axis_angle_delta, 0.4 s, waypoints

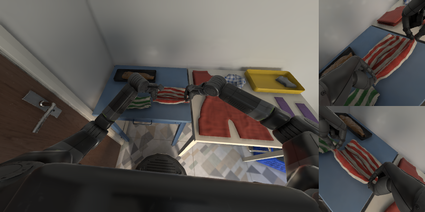R 492 -126 835, -15 17 -97, 94 31 -10, 0, tips 16 42 123, 17 54 124, 7 45 62, -10 43 55, -22 42 51. L 496 71 827, -12 -11 -99, -96 25 9, 0, tips 16 -39 123, 17 -53 124, 7 -45 63, -10 -43 56, -22 -42 51. Base. Head 5 55. Camera 82 6 1374, 54 5 -84, 9 -100 0

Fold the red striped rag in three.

right position: 3.0 -0.1 1.4; rotation: -0.48 0.88 -0.03 0.4; thumb: 0.1 1.2 -0.5; index: 0.2 -1.2 -0.5; middle: 0.0 0.0 0.0; ring: 0.0 -0.1 0.0; little: 0.0 0.0 0.0
left position: 2.7 0.0 1.2; rotation: 0.26 0.97 0.00 2.9; gripper: 0.0; thumb: 0.3 -3.3 -1.8; index: 0.6 2.9 -1.7; middle: 0.0 0.0 0.0; ring: 0.0 0.0 0.0; little: 0.0 0.0 0.0
base: -0.1 0.0 0.0
